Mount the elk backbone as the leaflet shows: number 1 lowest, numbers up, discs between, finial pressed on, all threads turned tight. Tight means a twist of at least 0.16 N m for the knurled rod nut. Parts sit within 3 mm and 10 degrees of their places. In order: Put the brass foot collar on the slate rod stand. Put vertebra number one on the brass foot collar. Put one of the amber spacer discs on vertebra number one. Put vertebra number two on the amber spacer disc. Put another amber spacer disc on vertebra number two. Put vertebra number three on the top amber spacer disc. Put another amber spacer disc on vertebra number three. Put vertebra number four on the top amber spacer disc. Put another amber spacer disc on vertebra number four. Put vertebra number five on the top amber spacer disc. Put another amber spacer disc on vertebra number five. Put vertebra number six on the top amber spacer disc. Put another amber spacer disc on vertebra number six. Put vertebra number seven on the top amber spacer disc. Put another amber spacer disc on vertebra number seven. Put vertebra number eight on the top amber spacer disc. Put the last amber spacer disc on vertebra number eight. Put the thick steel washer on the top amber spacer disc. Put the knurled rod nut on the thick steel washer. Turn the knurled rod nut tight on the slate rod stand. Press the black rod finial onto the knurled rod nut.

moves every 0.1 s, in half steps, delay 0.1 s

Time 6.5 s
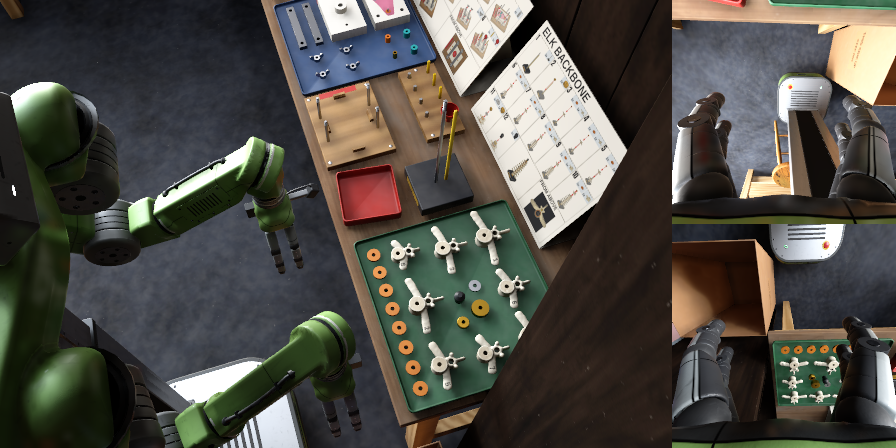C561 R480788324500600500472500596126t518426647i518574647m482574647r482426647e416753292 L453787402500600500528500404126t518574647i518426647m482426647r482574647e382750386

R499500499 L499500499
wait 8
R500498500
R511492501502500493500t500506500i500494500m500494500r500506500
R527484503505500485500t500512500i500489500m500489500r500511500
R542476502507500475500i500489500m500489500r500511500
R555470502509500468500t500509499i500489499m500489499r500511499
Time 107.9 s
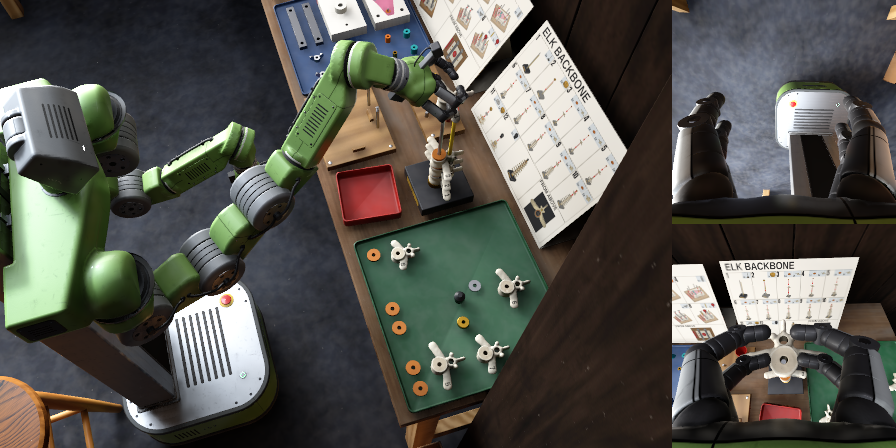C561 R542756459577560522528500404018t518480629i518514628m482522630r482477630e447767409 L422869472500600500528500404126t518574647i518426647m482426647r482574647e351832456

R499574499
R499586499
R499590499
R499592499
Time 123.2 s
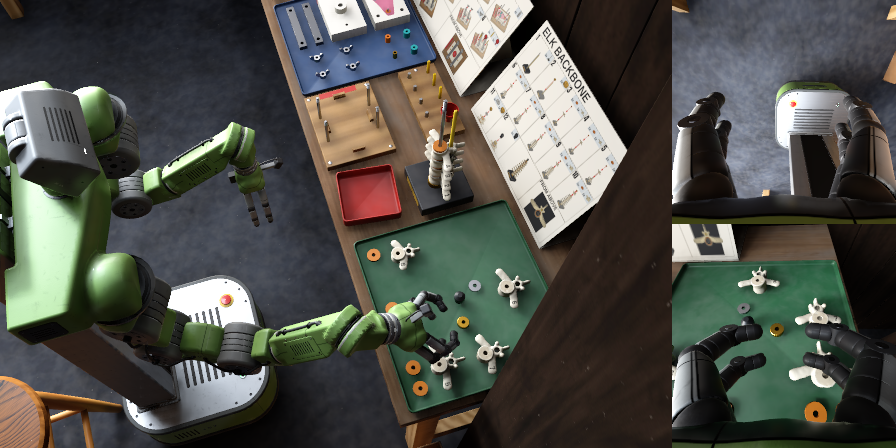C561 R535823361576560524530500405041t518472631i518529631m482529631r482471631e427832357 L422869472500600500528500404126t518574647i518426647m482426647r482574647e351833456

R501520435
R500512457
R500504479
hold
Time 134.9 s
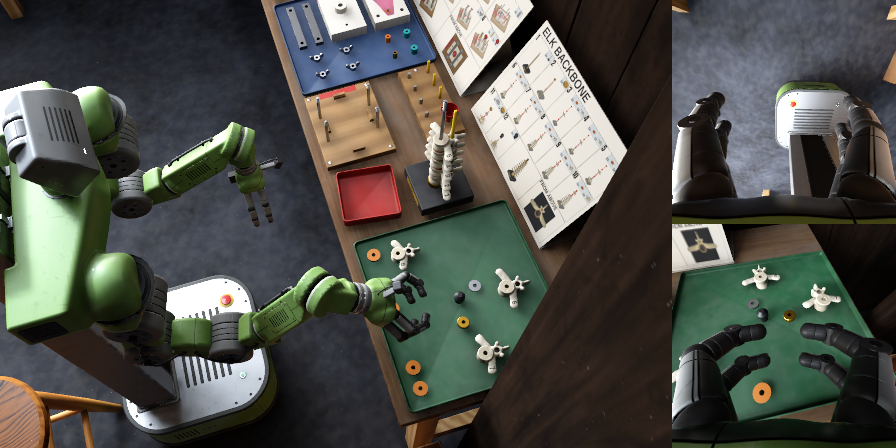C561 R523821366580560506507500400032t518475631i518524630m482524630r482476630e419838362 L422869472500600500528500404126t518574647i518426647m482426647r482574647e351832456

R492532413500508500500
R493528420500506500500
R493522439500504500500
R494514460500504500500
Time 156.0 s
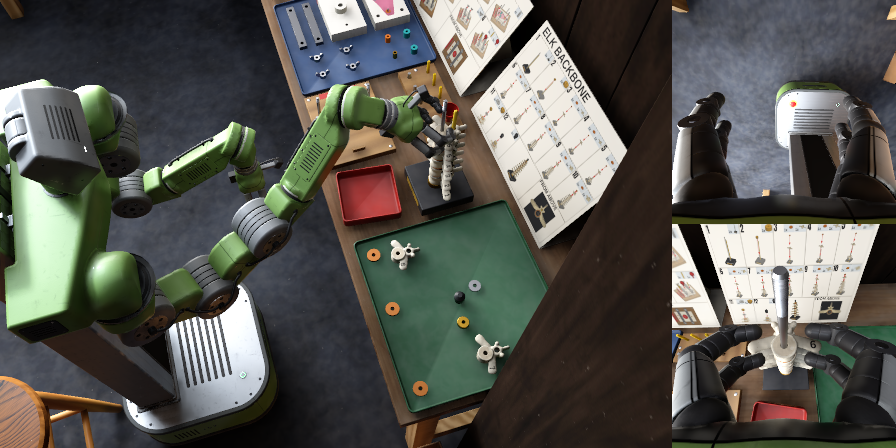C561 R536780457577560523528500404039t518472630i518528631m482530631r482471631e442791407 L422869472500600500528500404126t518574647i518426647m482426647r482574647e351833456

R451528434500494500500t500499500i500499499m500499499r500501499
R471548416499490501500t500501499i500496498m500496498r500504498
R478558410500488503500t500498500i500499500m500499500r500501500
R478560407500488503500t500501500i500497500m500496500r500504500
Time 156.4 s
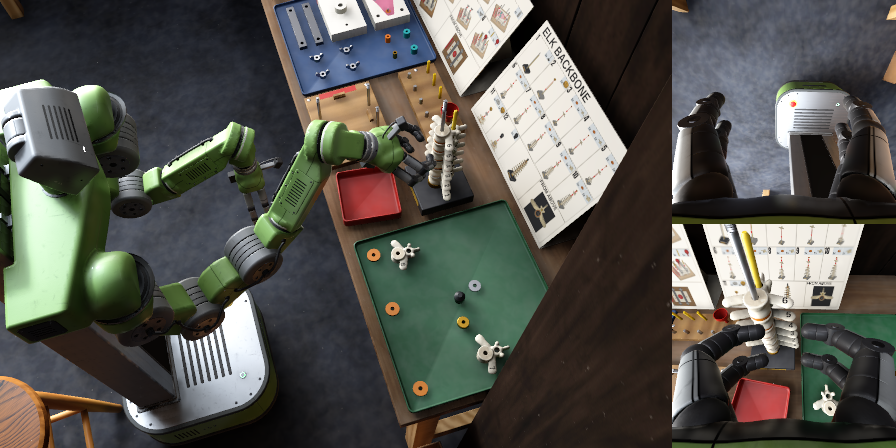C561 R526788443575560527534500406033t518475630i518524629m482526630r482475630e436804398 L422869472500600500528500404126t518574647i518426647m482426647r482574647e351833456

R477558408499488501500i500501501m500499501r500500501
R477558408499488501500t500502500i500498500m500498500r500502500
R477560408499488501500i500501501m500501501r500499501
R477560408500488500500m500501500
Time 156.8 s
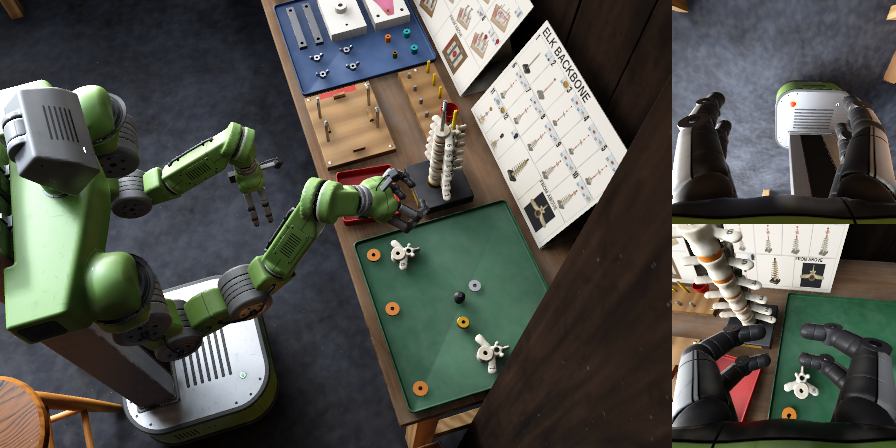C561 R521802421572560535544500410031t518476630i518523630m482524630r482477630e428822379 L422869472500600500528500404126t518574647i518426647m482426647r482574647e351833456

R477558408500488500500
R478558410500488503500i500501500r500499500
R478560410500488503500
R477560411499488501500t500499500
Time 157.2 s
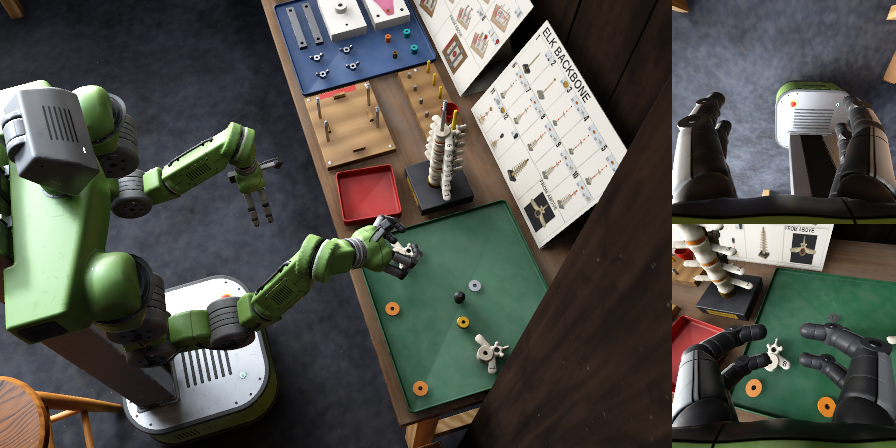C561 R516815402568560541552500414032t518476630i518524631m482525630r482476631e418832367 L422869472500600500528500404126t518574647i518426647m482426647r482574647e351833456

R476556414499488501500
R479552420500490500500
R485540438500492500500
R489526461
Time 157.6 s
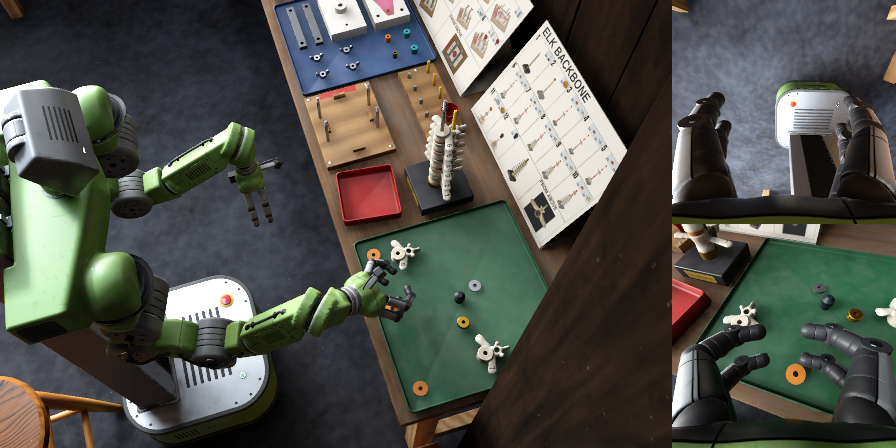C561 R512826386566560546557500418033t518475630i518524631m482525630r482476631e412836361 L422869472500600500528500404126t518574647i518426647m482426647r482574647e351833456

R494512481499498501500
R496502493
hold
hold
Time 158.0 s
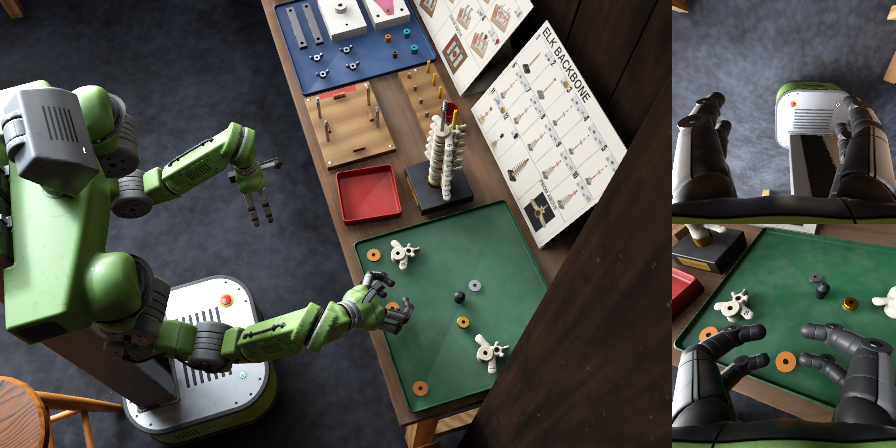C561 R511828383564560547559500419033t518475630i518524631m482525630r482476631e410838360 L422869472500600500528500404126t518574647i518426647m482426647r482574647e352833456

Re507514499
hold
R500510500
R503528500
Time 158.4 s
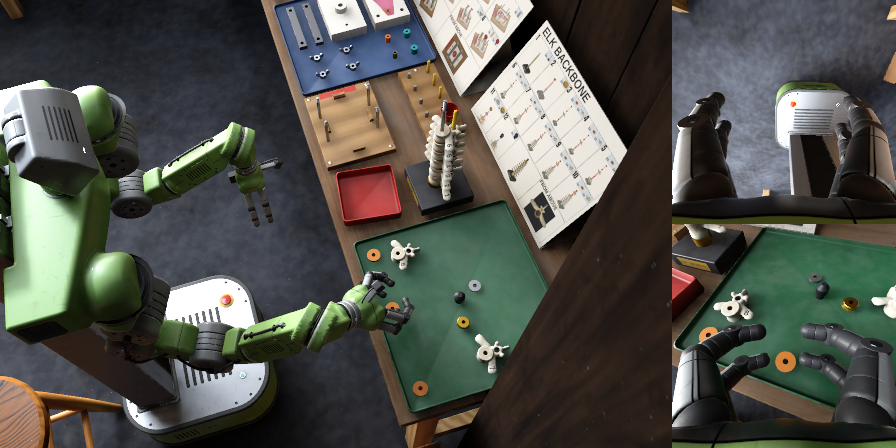C561 R511828383565560547559500419033t518475630i518524631m482525630r482476631e411838360 L422869472500600500528500404126t518574647i518426647m482426647r482574647e352833456

R503538500
R500536500
R497528500t500505500i500495500m500495500r500505500
R497514500
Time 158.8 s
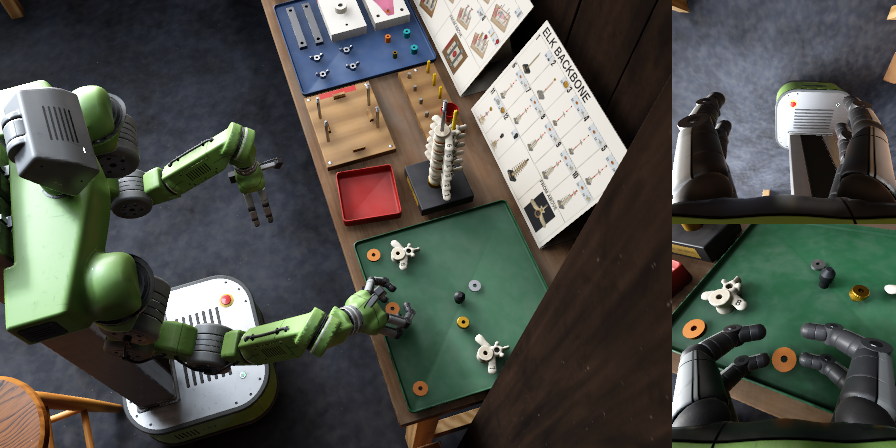C561 R512836383564560547559500419033t518475630i518524631m482525630r482476631e408841360 L422869472500600500528500404126t518574647i518426647m482426647r482574647e352833456

Ri500495500r500505500
Rt500503500i500496500m500495500r500505500
Ri500497500m500501500r500500499
Rt500502500m500501500r500500499
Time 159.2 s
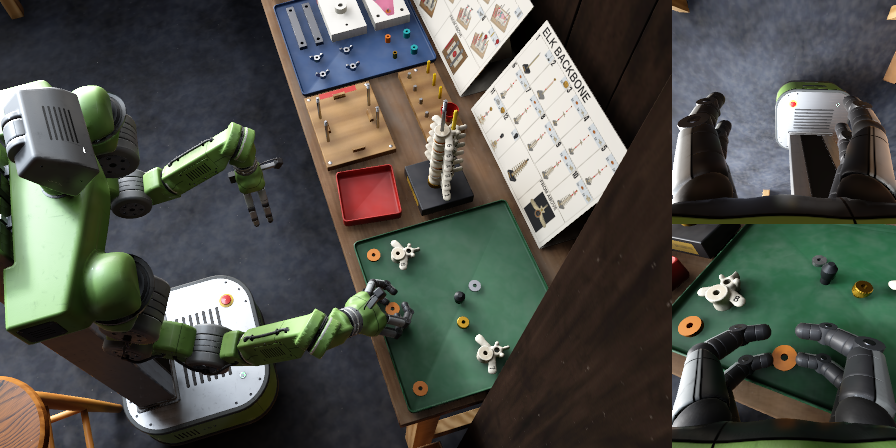C561 R511837383564560547559500419022t518481630i518519631m482520631r482480631e407842360 L422869472500600500528500404126t518574647i518426647m482426647r482574647e352833456

Rt500498500i500499499m500498499r500503498
Rt500500499i500496498m500494498r500506498
Ri500496498m500493498r500507498
Rt500502499
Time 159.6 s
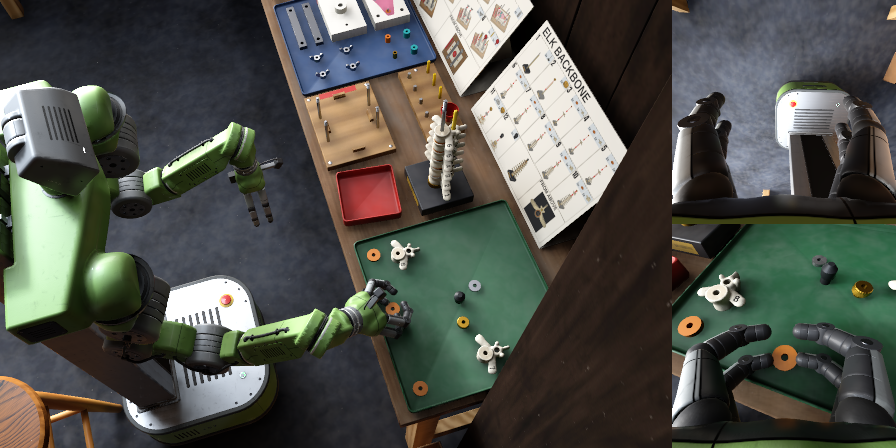C561 R511837383564560547559500419019t518481630i518516629m482521631r482480630e407842360 L422869472500600500528500404126t518574647i518426647m482426647r482574647e352833456

R497490500
R499472501e514496498 Le500498500
R500448503
R502426509
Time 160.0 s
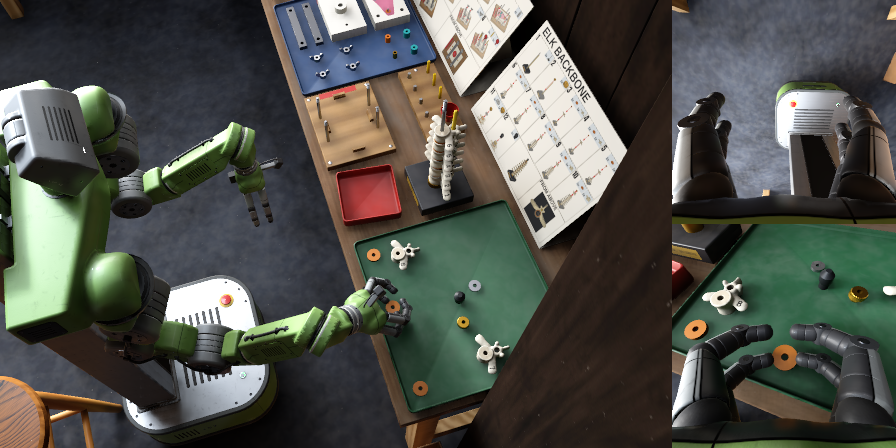C561 R512832383565560547559500419015t518482629i518514629m482521631r482480631e410841360 L422869472500600500528500404126t518574647i518426647m482426647r482574647e351832456

R506414522500504500500
R512410540500508500500
R517412552500510500500
R520412555500512500500
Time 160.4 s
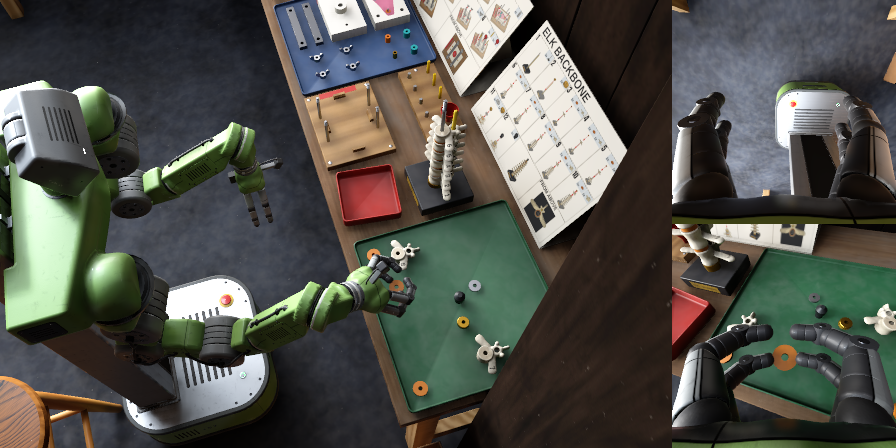C561 R514815389566561544556500417015t518482629i518514629m482521631r482480631e417833361 L422869472500600500528500404126t518574647i518426647m482426647r482574647e351832456

R518412556501512499500e548446532
R517412555500512497500e549446537
R518412553499510499500
R520414555500510500500
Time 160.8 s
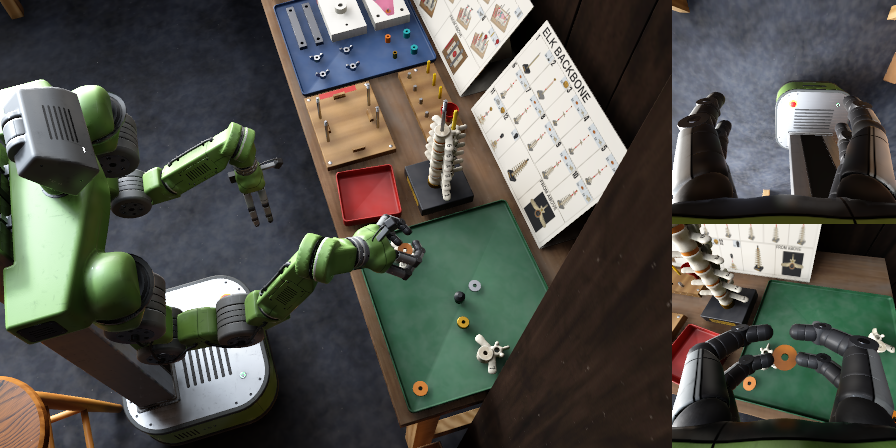C561 R519796401570561538548500412015t518482629i518514629m482521631r482480631e427821368 L422869472500600500528500404126t518574647i518426647m482426647r482574647e351832456

R518414556501512499500m500494497
R517412555500512497500
R517412555500512497500
R517412555500512497500
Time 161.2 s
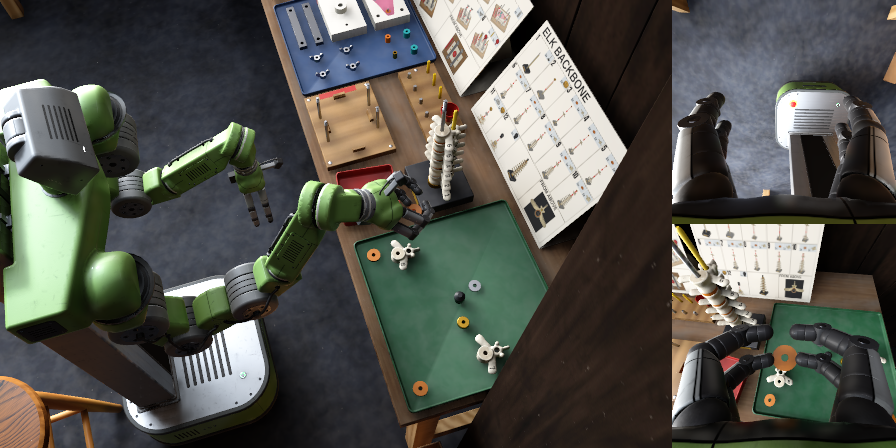C561 R524778413573561532540500409015t518482629i518514629m482520631r482481631e436805378 L422869472500600500528500404126t518574647i518426647m482426647r482574647e351832456

R518414556501510499500
R520414555501510499500e528420550 Le500502500
R521416559500512497500
R523424565500512497500
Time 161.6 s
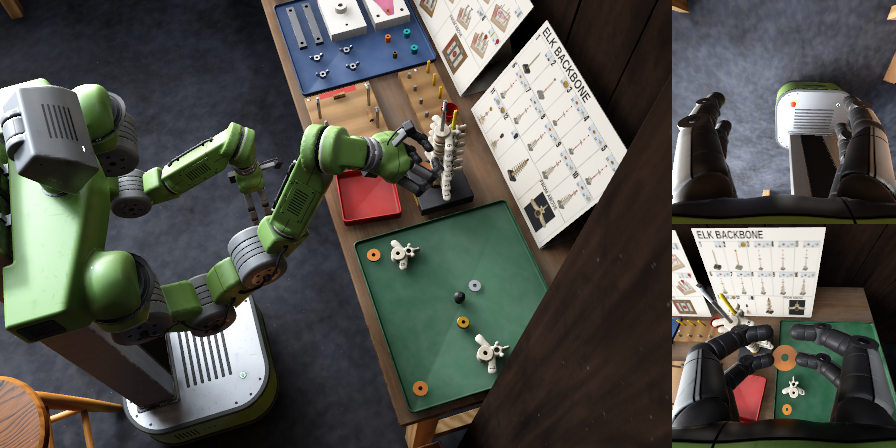C561 R529756427575561525531500405015t518482629i518514629m482520631r482481631e443781392 L422869472500600500528500404126t518574647i518426647m482426647r482574647e351832456

R526440574500508497500
R529458584500504497500
R533478591
R532494592
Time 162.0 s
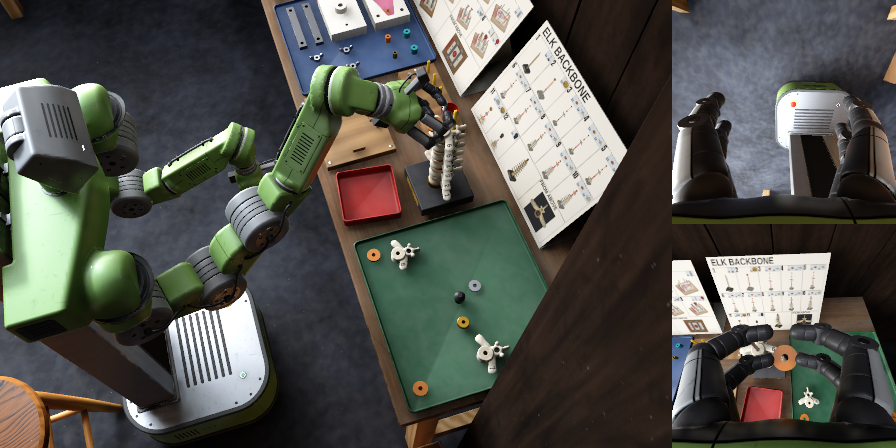C561 R535747443576561521527500404015t518482629i518514629m482520631r482481631e444768400 L422869472500600500528500404126t518574647i518426647m482426647r482574647e351832456

R528506579
R521516556
R512522532
R506528513
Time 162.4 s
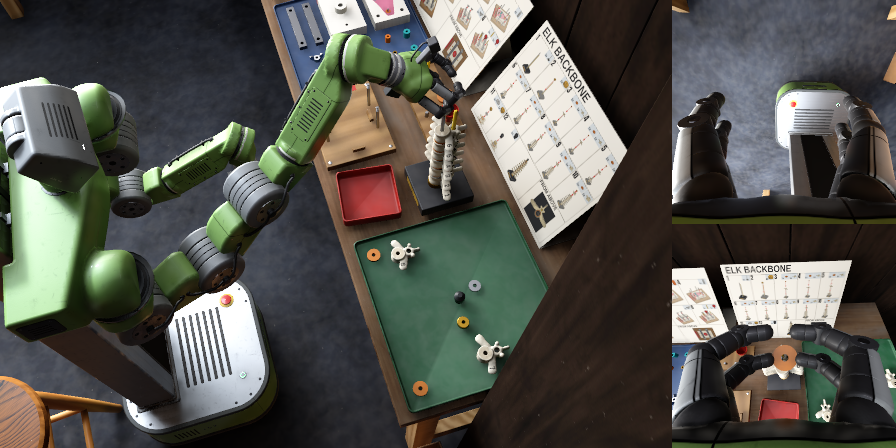C561 R540749458576561521527500404015t518482629i518514629m482520631r482481631e445759408 L422869472500600500528500404126t518574647i518426647m482426647r482574647e351832456

R503524503
R501512499
hold
R497500497
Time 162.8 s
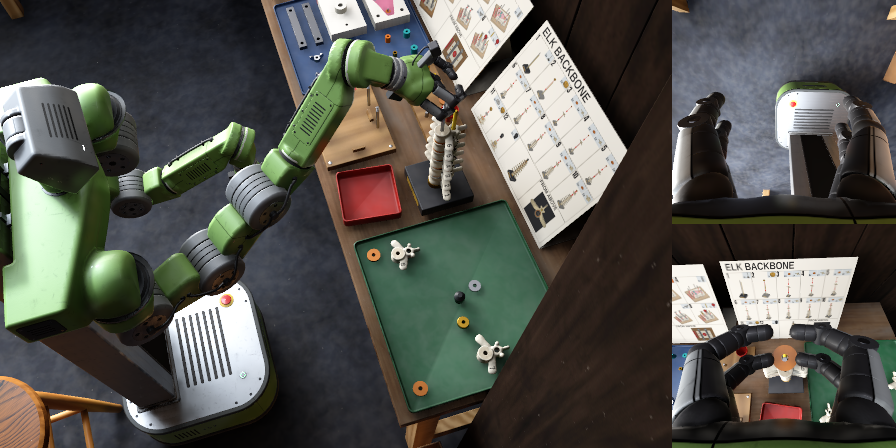C561 R541753459577560522527500404015t518482629i518514629m482520631r482481631e445763409 L422869472500600500528500404126t518574647i518426647m482426647r482574647e351832456

hold
hold
hold
R497502497
R496504498
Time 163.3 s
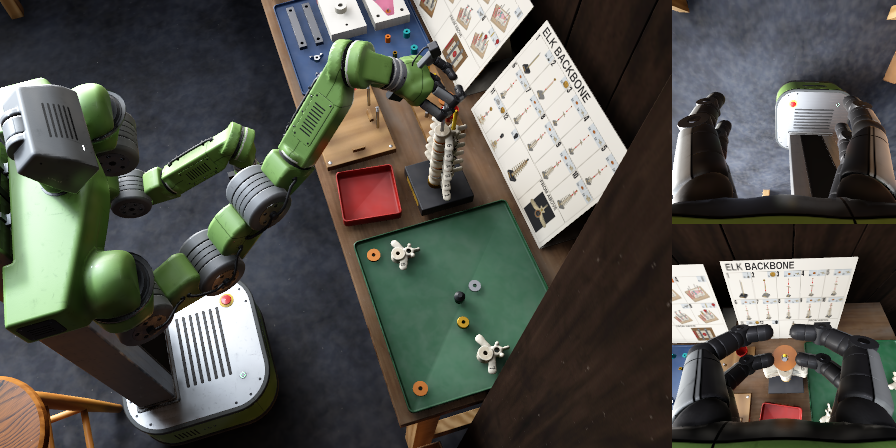C561 R541753459577560522527500404015t518482629i518514629m482520631r482481631e445763409 L422869472500600500528500404126t518574647i518426647m482426647r482574647e351832456

R496506498
R496506498
R497504497
hold
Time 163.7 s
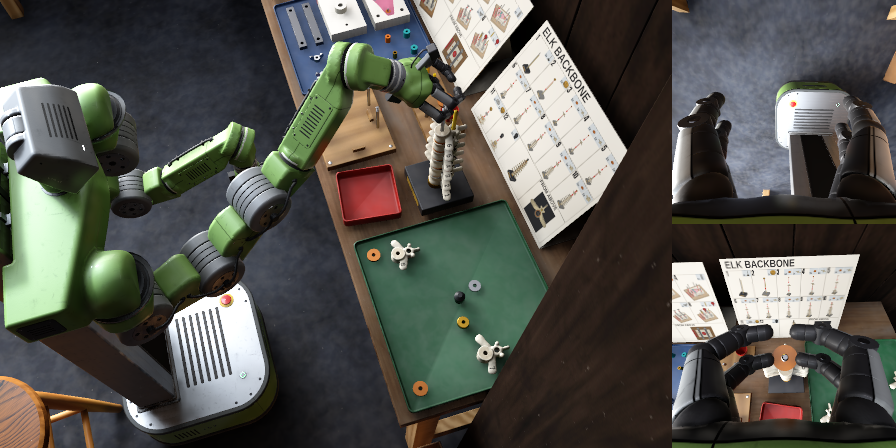C561 R540755459577560522527500404015t518482629i518514629m482520631r482481631e445765409 L422869472500600500528500404126t518574647i518426647m482426647r482574647e351832456

hold
hold
R497514497
R499534499
R499556499
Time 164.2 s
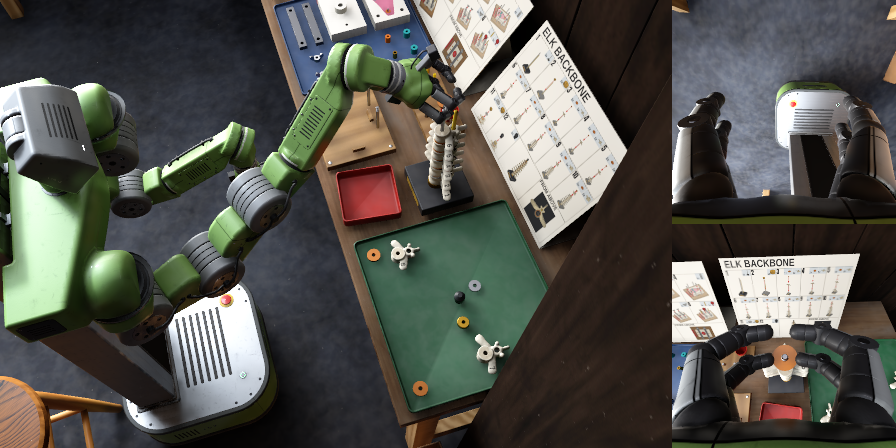C561 R540757459577560522527500404015t518482629i518514629m482520631r482481631e445769409 L422869472500600500528500404126t518574647i518426647m482426647r482574647e351832456

R499570499
R499572499
R497562497e500558500
R497546497e500544500
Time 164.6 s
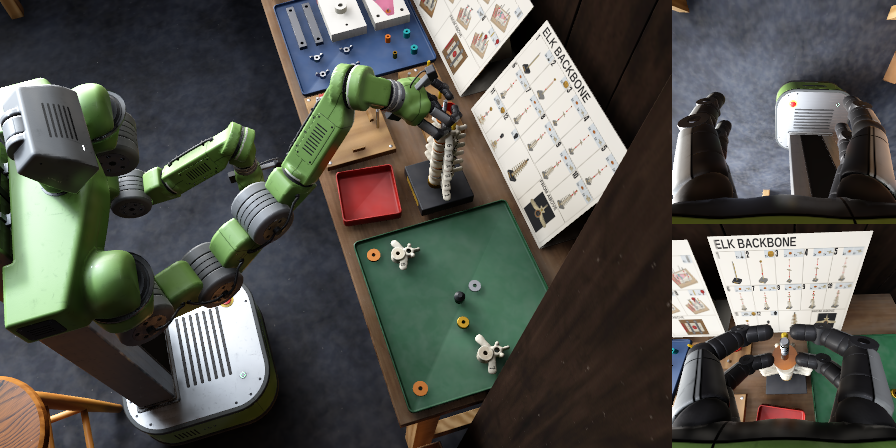C561 R540771459577560522527500404015t518482629i518514629m482520631r482481631e444783408 L422869472500600500528500404126t518574647i518426647m482426647r482574647e351832456

R499530499e499526499
R499514499t500497500i500503500m500497498r500503498e499512499
Rt500493501i500509501m500503499r500496499e501506501
R499502499t500491502i500513502m500507500r500492500
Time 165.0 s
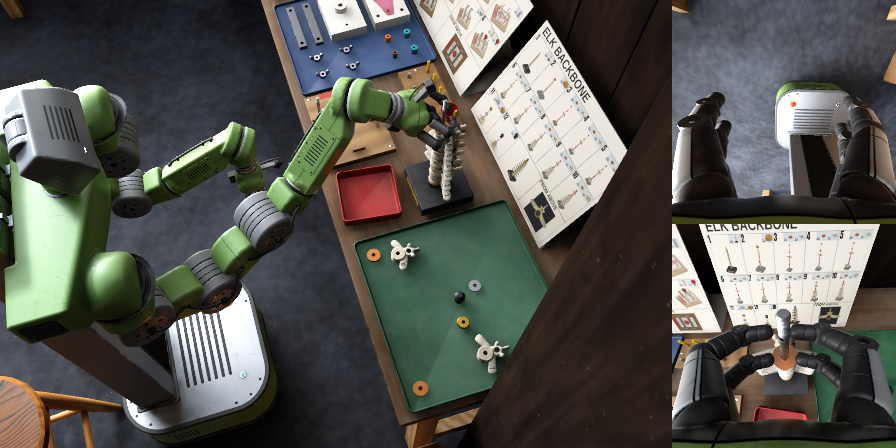C561 R540778459577560522527500404017t518481629i518515629m482520631r482481631e444787408 L422869472500600500528500404126t518574647i518426647m482426647r482574647e351833456

Ri500511502m500508500r500491500
Rm500506501r500494501
Rm500502500
hold
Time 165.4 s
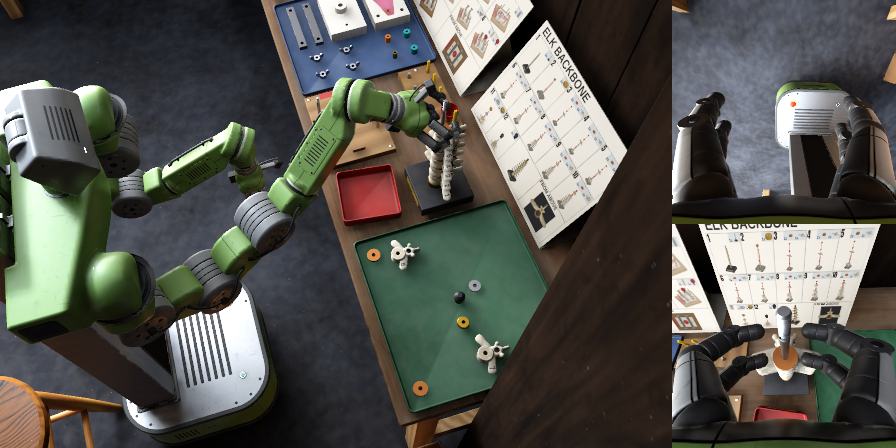C561 R540778459577560522527500404037t518473631i518527631m482527631r482473631e444787408 L422869472500600500528500404126t518574647i518426647m482426647r482574647e351833456

Ri500501500
R495498497
R478492490
R459490481t500499500i500501500m500501500
R453496459
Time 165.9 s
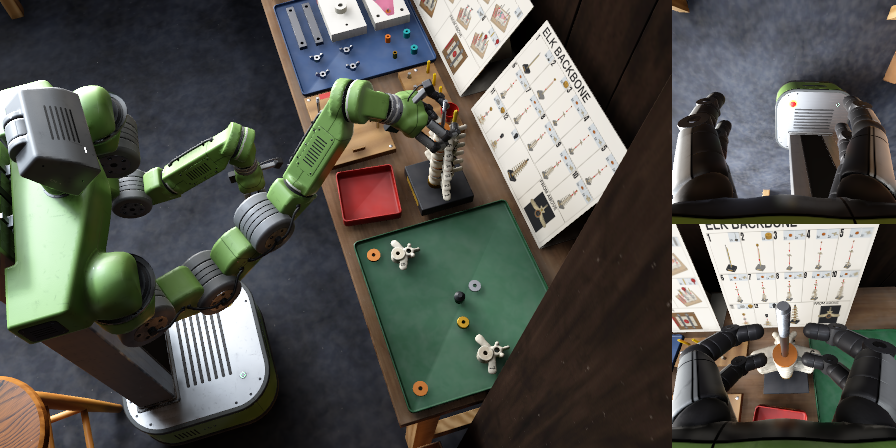C561 R537777458577560522527500404038t518473631i518527631m482527630r482472631e442789407 L422869472500600500528500404126t518574647i518426647m482426647r482574647e351833456

R463506434
R488520414
R511532401
R520538396
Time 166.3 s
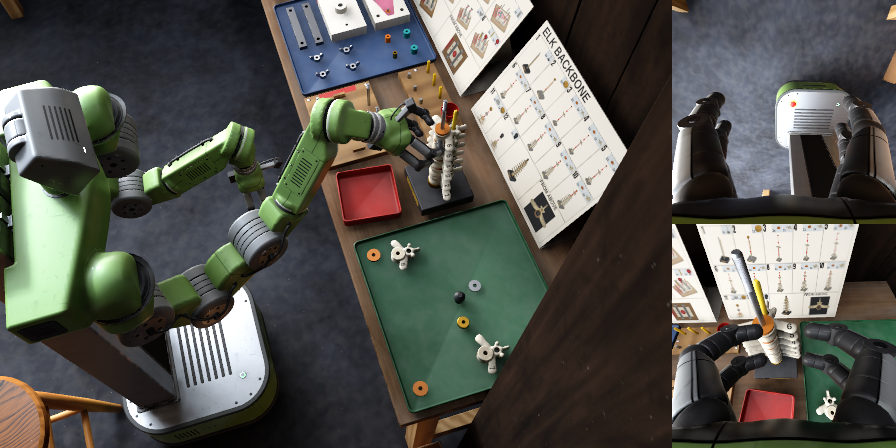C561 R532780444577560522528500404040t518472631i518528631m482528631r482472631e440799398 L422869472500600500528500404126t518574647i518426647m482426647r482574647e351833456

R520538396
R520538396
R520540399
R524544401
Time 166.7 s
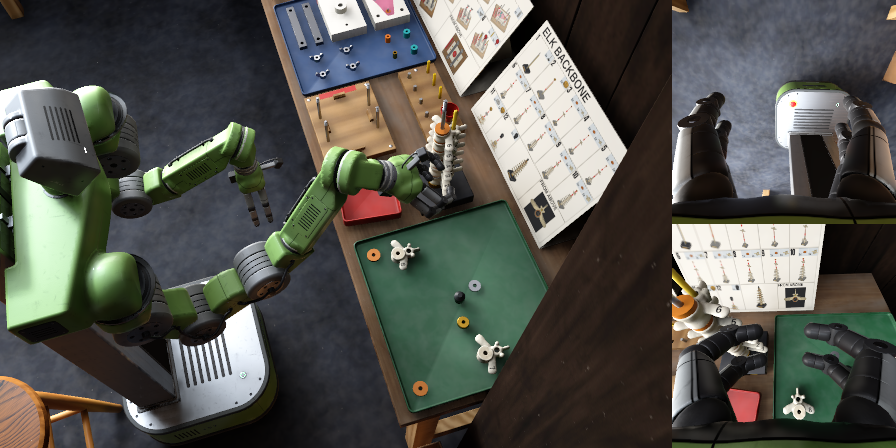C561 R536787424577560522528500404040t518472631i518528631m482528631r482472631e440806388 L422869472500600500528500404126t518574647i518426647m482426647r482574647e351833456

R527546404
R529548407500498500500
R529552410
R529552410
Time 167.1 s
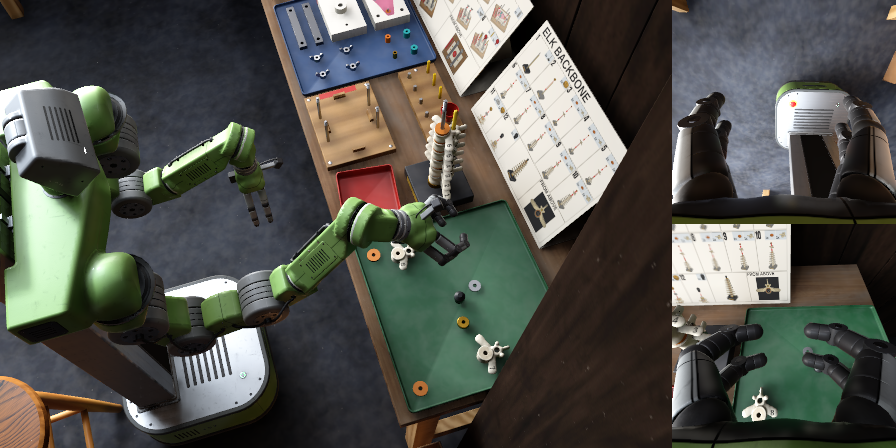C561 R543799400577560523528500404040t518472631i518528631m482528631r482472631e440816373 L422869472500600500528500404126t518574647i518426647m482426647r482574647e351833456

R532552410
R532554410500498500500
R530554411
R530552411
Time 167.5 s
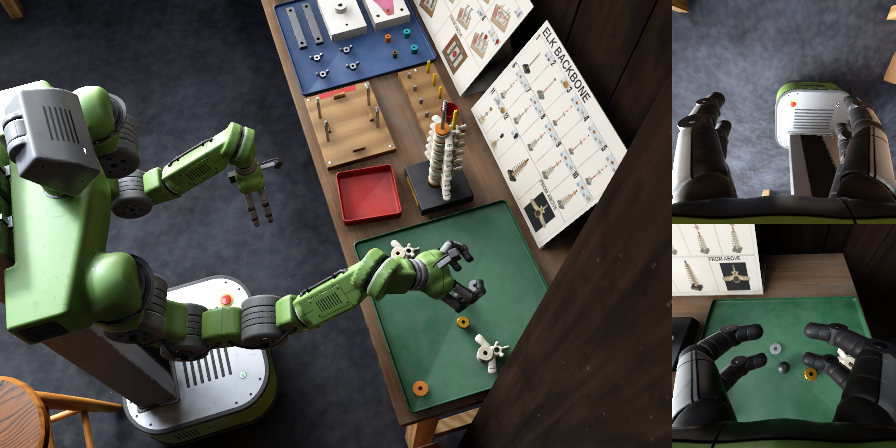C561 R549810383576560524529500404040t518472631i518528631m482528631r482472631e441819365 L422869472500600500528500404126t518574647i518426647m482426647r482574647e351833456

R530552411499498499500
R529550415
R527544422
R519534440500500500500
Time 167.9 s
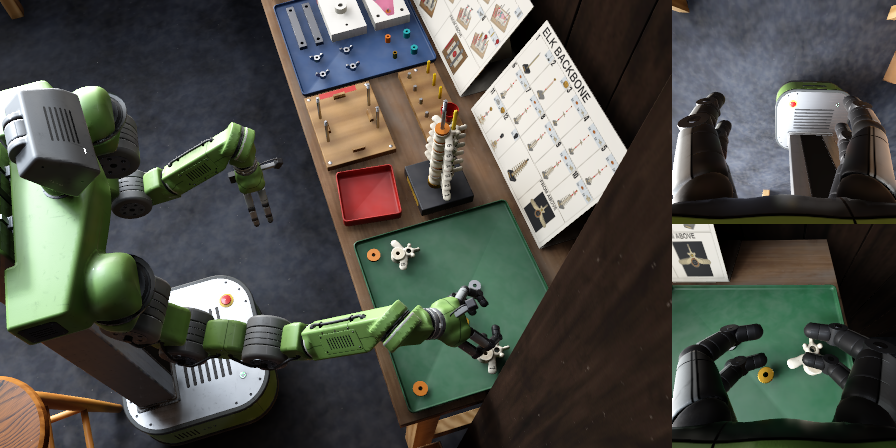C561 R557823361576560525531500405040t518472631i518528631m482528631r482472631e443823354 L422869472500600500528500404126t518574647i518426647m482426647r482574647e351833456

R511522461
R505510482
hold
hold
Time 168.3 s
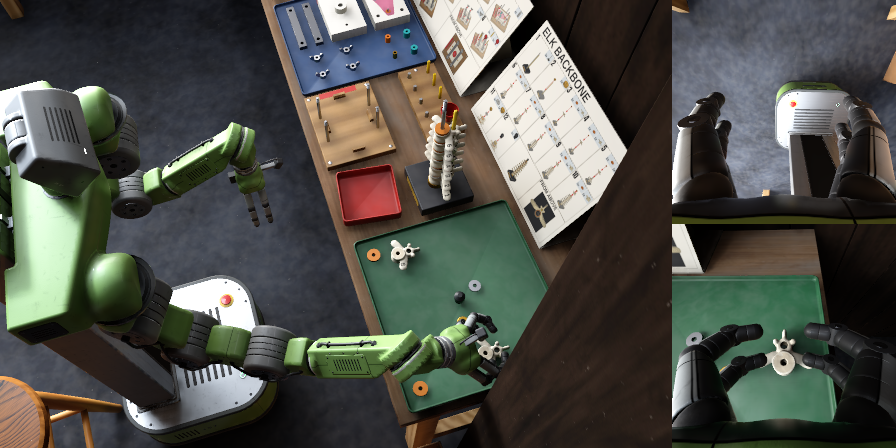C561 R560827354576560525531500405040t518472631i518528631m482528631r482472631e444823351 L422869472500600500528500404126t518574647i518426647m482426647r482574647e351833456

hold
hold
hold
R496496504
hold
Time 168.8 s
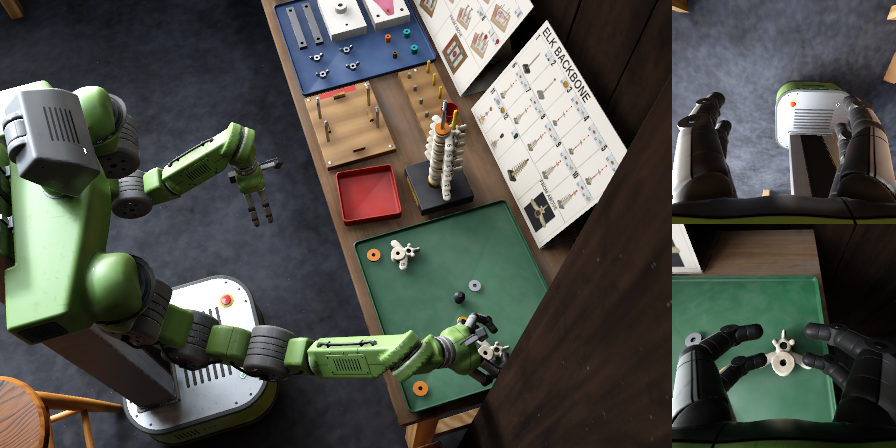C561 R560827354576560525531500405040t518472631i518528631m482528631r482472631e444823351 L422869472500600500528500404126t518574647i518426647m482426647r482574647e351833456

hold
R499498501
hold
R499500501
R500512500500502500500
R503524500500504500500
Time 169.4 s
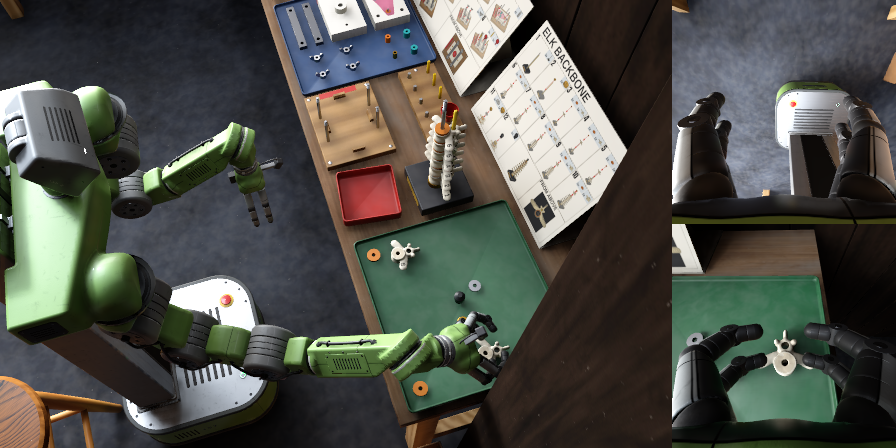C561 R560827354576560525531500405040t518472631i518528631m482528631r482472631e444823351 L422869472500600500528500404126t518574647i518426647m482426647r482574647e351833456

R501526501500504500500
R499522501t500504500i500497500m500497500r500503500
R497516500t500506500i500495500m500492500r500505500
R497508500i500495500m500493500r500505500
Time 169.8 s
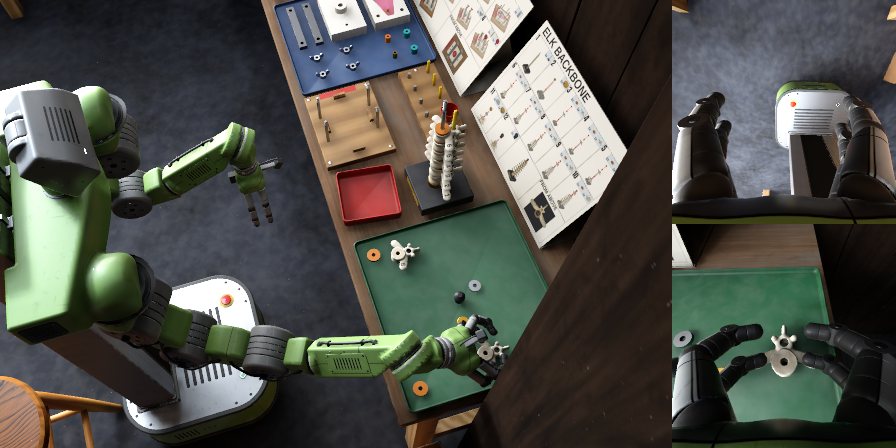C561 R561833354576560523529500404039t518473631i518528631m482528631r482473631e443825352 L422869472500600500528500404126t518574647i518426647m482426647r482574647e351833456

Ri500495500r500505500
Ri500495500m500495500r500505500
Rt500501500i500495500m500501500r500501500
Rt500502499m500501500
